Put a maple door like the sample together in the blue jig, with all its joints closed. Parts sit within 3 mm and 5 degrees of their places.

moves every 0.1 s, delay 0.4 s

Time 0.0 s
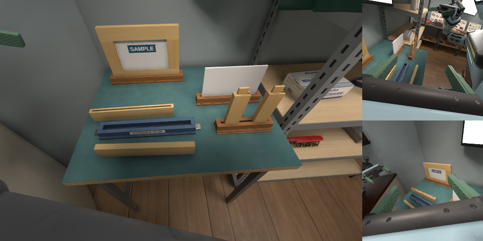C551 R531512306426518565566503575110e618563262 L437530299595526517517500402110e356567239 E511551

hold
R500496499 L500497499e502501503
R500488499e499489499 L500489499e505501508
R500480499501500500500e499481498 L499480499501500500500e507496511
R500477499e499478497 L499477500e506490511
R500479500e499479496 L500479500e506489509
R500485501e499484494 L500485501e507492507
R500495502499500500500e500493495 L500494502499500500500e507500506
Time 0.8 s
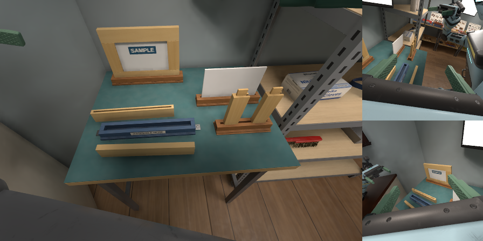C551 R531511307426518565566503575110e618564263 L437530300595525517517500402110e357570242 E511551

R500502502 L500501501
R500502501
hold
hold
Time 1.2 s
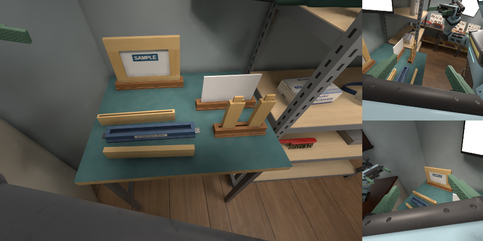C551 R532512310426517565566503575110e618564265 L438531303595525517517501401110e360575249 E511551

hold
Le496494495
Le492488490
L501499500e491485488
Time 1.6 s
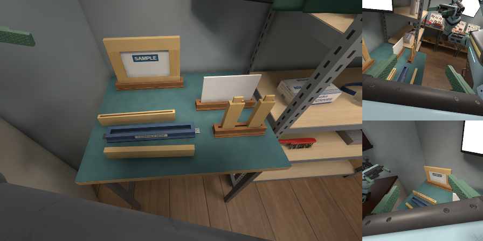C551 R532513311426518565566503575110e618564264 L438532303595526516517500401110e361576250 E511551

Le491484488
Le492486488
Le494487490
Le494487490
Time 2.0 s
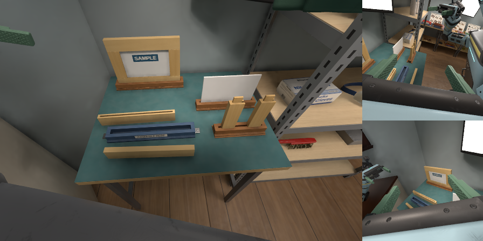C551 R532513310426518565566503575110e618564264 L438532303595526516517500401110e360574248 E511551

hold
Le498495497
hold
hold
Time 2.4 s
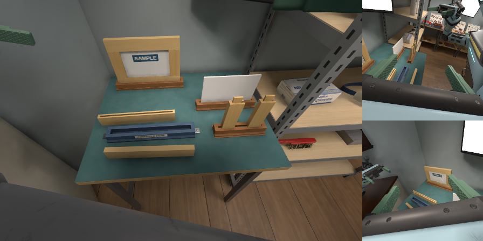C551 R532513311426518565566503575110e618564264 L438532303595526516517500401110e356568243 E511551

B500501501
B501504508
B503512520
B505520533
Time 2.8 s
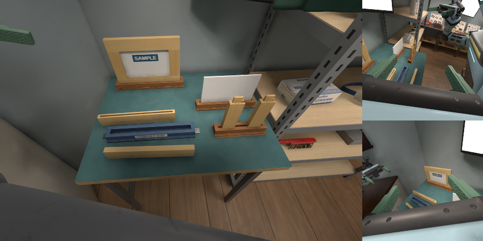C551 R532513310426518565566503575110e618564264 L438532303595526517517500401110e355565241 E511551

B506527543
B507530550
B507530551
B506528547
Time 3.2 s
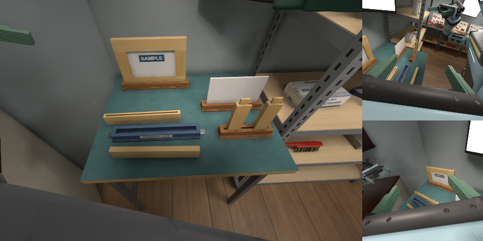C551 R532513311426518565566503575110e619564263 L438531303595526517517500402110e356565243 E511551

B505523539
B504516527
B502508513
hold
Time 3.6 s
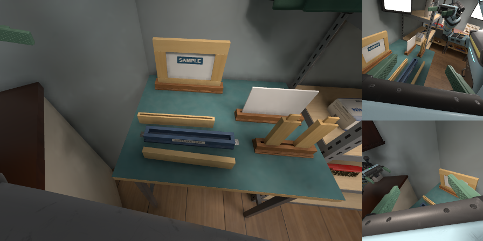C551 R532513310426518565566503575110e621564261 L438532303595526517517500401110e358565243 E511551

hold
hold
hold
hold
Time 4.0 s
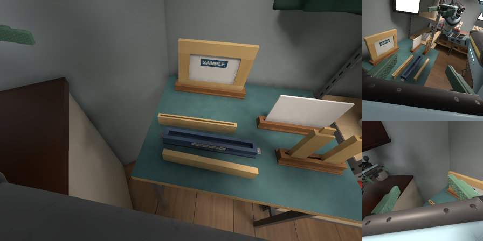C551 R532513310426518565566503575110e618564264 L438532303595525516517500401110e356565241 E511551

hold
hold
E496500
E476498
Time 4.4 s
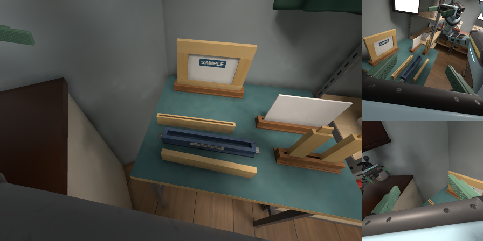C551 R532513310426518565566503575110e618564264 L438532303595526517517500401110e355565241 E511551

E448495
E423493
E418492
E437494
hold
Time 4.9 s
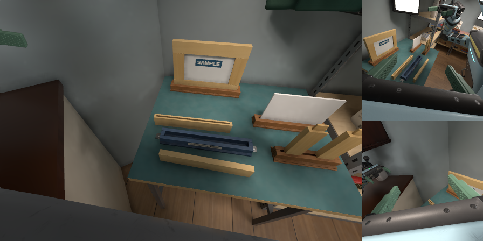C551 R528513312423518561562503578110e616564270 L434532300594526521522500402110e355565234 E508551

hold
hold
hold
hold
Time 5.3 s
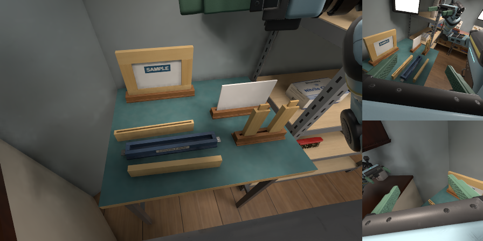C549 R502513316408518534535503593110e598565304 L416532276583526549551500414110e361565189 E490549

hold
R499502500
R497511502499498498500
R493522505498496495460
R488535510498494492460
R485546512498492489460
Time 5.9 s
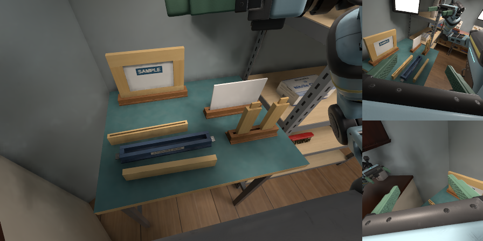C549 R499513316407518532533503594110e596565307 L415532274582526552554500416110e362565185 E488549

R484551512497491488460
R483553512497490488472
R483553513498491487500
R484554513499491487500
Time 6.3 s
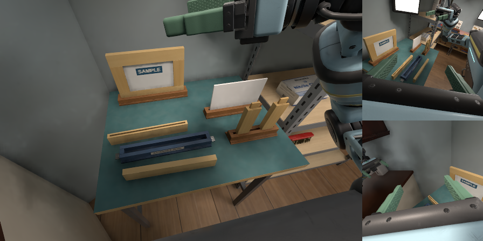C549 R496523319407525526528503596087e596568306 L415532274582526552554500416110e362565185 E488549

R484553512499491487500
R484552512499491488500
R484552513500491488500
R485552513501491488500
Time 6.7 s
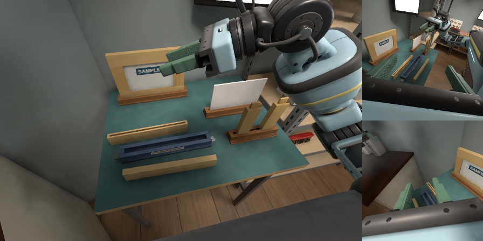C549 R489542323409540513516502599045e592575305 L415532274582526552554500416110e362565185 E488549

R485552513501491487500
R485552513501491487500
R484552514502491488500
R485551514502492488500
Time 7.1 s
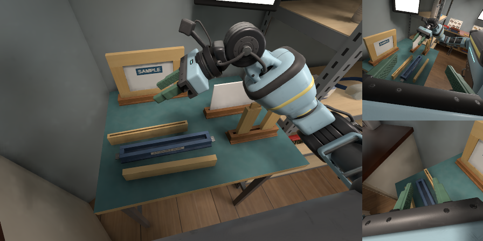C549 R481568329419558499500502600045e586578305 L415532274582526552554500416110e362565185 E488549

R487546512502493489500
R489540510502494491500
R492529507502496494500
R495519505502498497500
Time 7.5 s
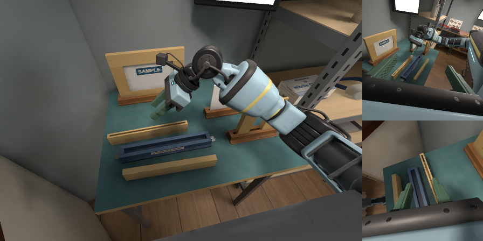C549 R474591335432572490486501599045e575580307 L415532274582526552554500416110e362565185 E488549

R497509502501499499500
R499503500
R500500500
hold
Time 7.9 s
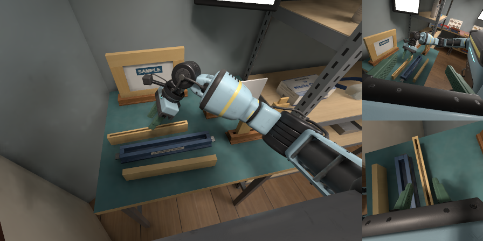C549 R470608339442581486477501597045e565580308 L415532274582526552554500416110e363565185 E488549

R500501500
R497506499
R495512498
R494517498500499500500
R494518499
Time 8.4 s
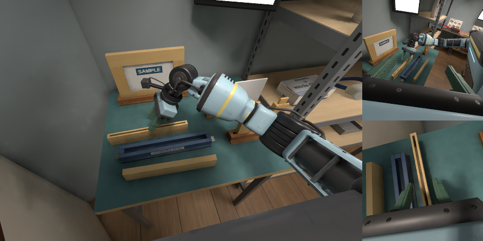C549 R469611340444582486476500597045e564580308 L415532274582526552554500416110e363565185 E488549

R495516499500500500500
R497512499
R498506499
hold
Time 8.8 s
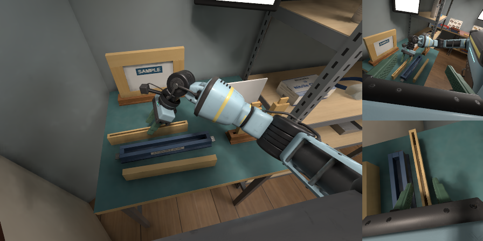C549 R466617339444582486475500597045e562582307 L415532274582526552554500416110e363565185 E488549

R500500500
R500500500500500500460
R500500500500500500460
R500500500500500500460
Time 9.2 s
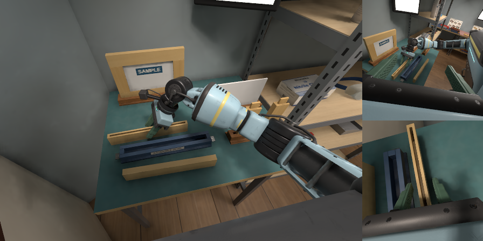C549 R465621339444582486475500597045e561584306 L415532274582526552554500416110e363565185 E488549

R500500500500500500472
hold
hold
R500499500
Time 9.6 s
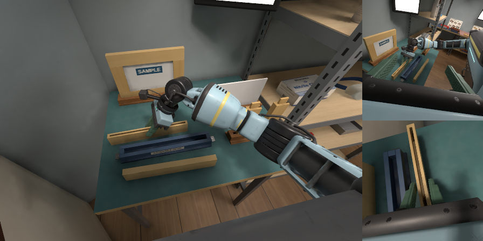C549 R465621339444582486475500597021e561584306 L415532274582526552554500416110e363565185 E488549

R500493500
R500486500
R500479500
R500477500
R500480500
R500486500
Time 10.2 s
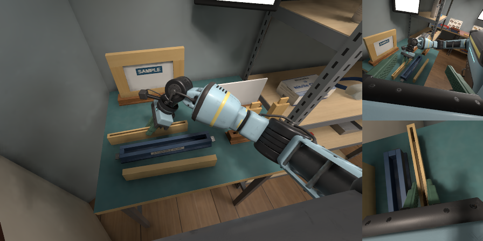C549 R465620338444582486475500597018e561584306 L415532274582526552554500416110e363565185 E488549

R500493500
hold
hold
R506497494
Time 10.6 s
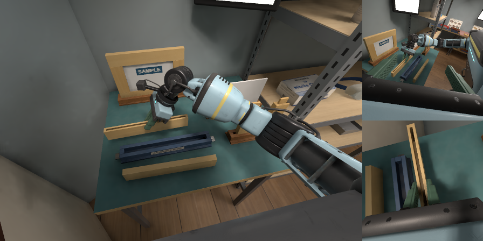C549 R465611339444582486475500597018e561580308 L415532274582526552554500416110e363565185 E488549

R513494488499500500500
R522491481497501501500
R527491476496501501500
R529497477495500501500
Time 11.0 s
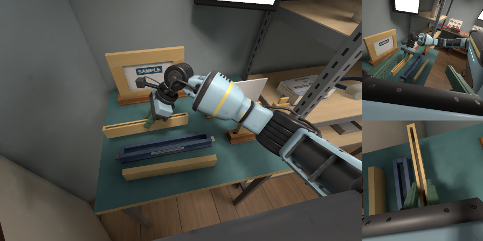C549 R465610339444582486475500597018e561579308 L415532274582526552554500416110e363565185 E488549

R525503481494500502500e525512489
R517508488
R509510494498500500500
R504506498499500500500
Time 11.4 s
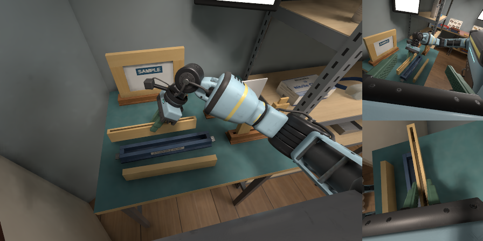C549 R474607331443581484477503597018e572582307 L415532274582526552554500416110e363565185 E488549

R501502500
hold
hold
R500500500
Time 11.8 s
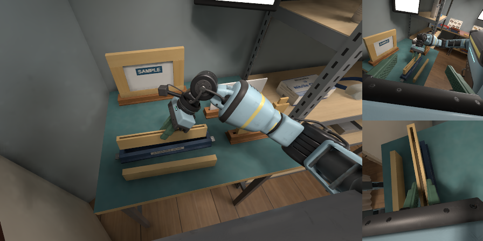C549 R482609326442579480477508597018e580586303 L415532274582526552554500416110e362565185 E488549

R500502500
R500504500
R500505500
R500505500
R500504501
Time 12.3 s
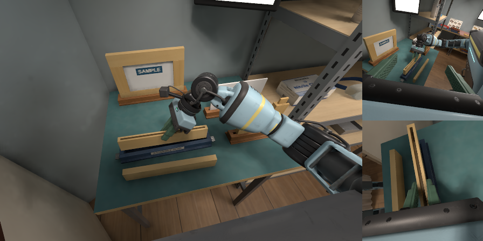C549 R482610326442579479477508597018e580586303 L415532274582526552554500416110e363565185 E488549

R499502502
R499501503
R499501503
R501502502502500501500
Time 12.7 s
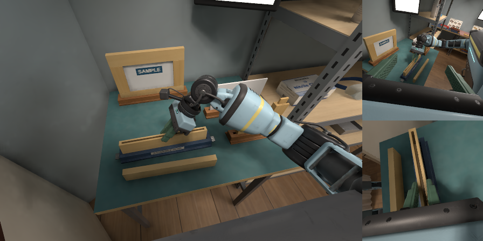C549 R482612326442579479477508597018e580587302 L415532274582526552554500416110e363565185 E488549

R503503501504500501500
R504503500505500501500
R504503499505500501500
R504503499505500501500
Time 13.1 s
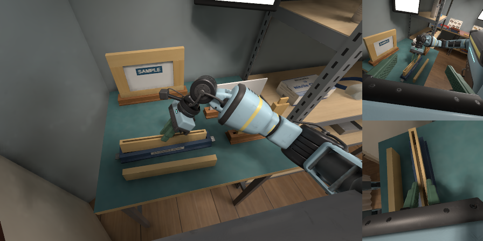C549 R481613326442579479477508597018e580587303 L415532274582526552554500416110e363565185 E488549

R503504500
R501505500
R499506500500500498500
R497506499501500497500
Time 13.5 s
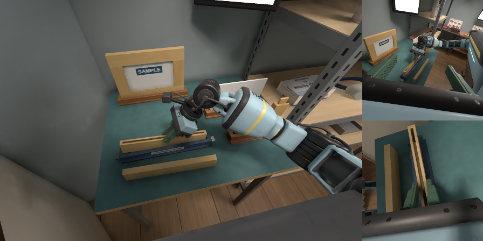C549 R483614326440579484477502597018e583588301 L415532274582526552554500416110e363565185 E488549

R497507499
R497509499
R500500501500500500500
R499500500500500499500
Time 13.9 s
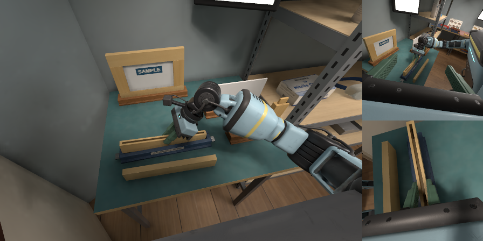C549 R483615326441579486477500597018e583588300 L415532274582526552554500416110e362565185 E488549

hold
hold
hold
hold
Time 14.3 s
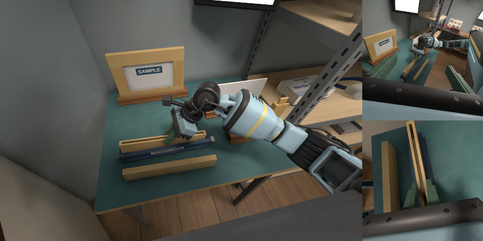C549 R483615326441579486477500597018e583588300 L415532274582526552554500416110e363565185 E488549

R499495500
R500489500500500500500
R500486500499500500500
R501488500498500499500
R501491500496500498500
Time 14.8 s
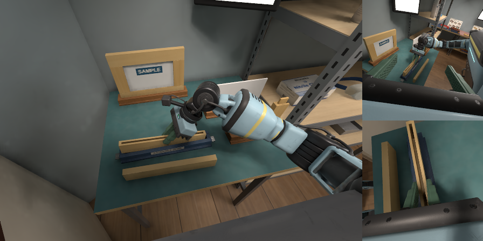C549 R483615326441580486477500597018e583588300 L415532274582526552554500416110e362565185 E488549

R502495500495500498500
R502498500496500498500
R501499500497500498500
hold
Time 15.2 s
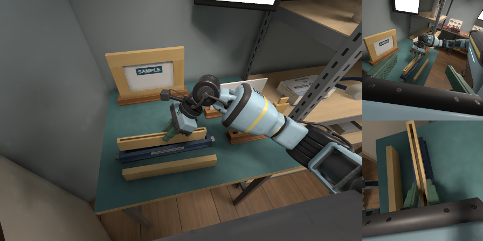C549 R483610326442580485477502597018e582586302 L415532274582526552554500416110e362565185 E488549

R500499500
hold
hold
R500501500
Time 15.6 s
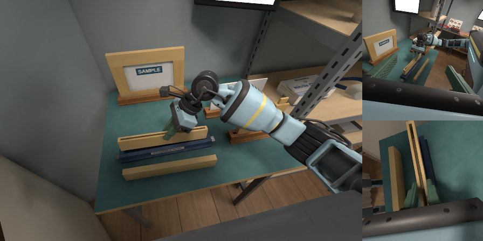C549 R484610326445581480477508597018e581585303 L415532274582526552554500416110e362565185 E488549

R500503500
R500505500
R500505500
R500504501
R500502502
R499502503
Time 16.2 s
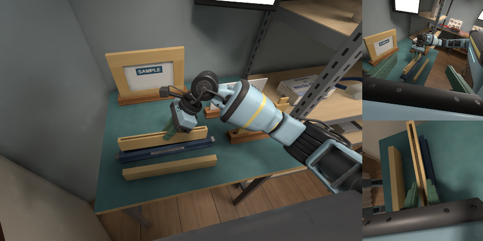C549 R484610326445581480477508597018e581585303 L415532274582526552554500416110e363565185 E488549

R499501503500499501500
R500501502501499501500
R502502500503500502500
R504503500505500502500
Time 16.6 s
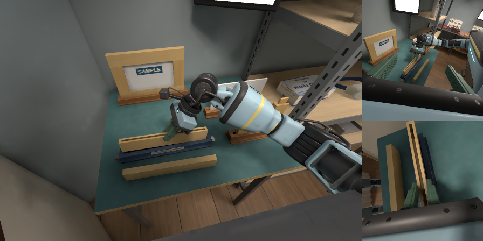C549 R484612326445581480477508597018e580585303 L415532274582526552554500416110e363565185 E488549

R504503499505500501500
R504503499505500501500
R503503499
R502505499501500500500
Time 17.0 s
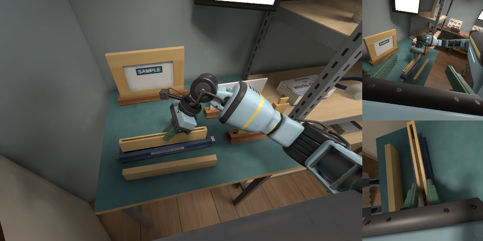C549 R484613327445581481477506597018e581586303 L415532274582526552554500416110e363565185 E488549

R501506500501500499500
R500506500501500497500
R500505500
R499505500500500498500
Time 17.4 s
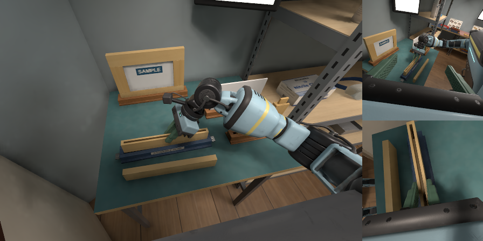C549 R485614326443581487477500597018e584587301 L415532274582526552554500416110e363565185 E488549

R499506500
R499505500
R500504499500500500500
R500503500
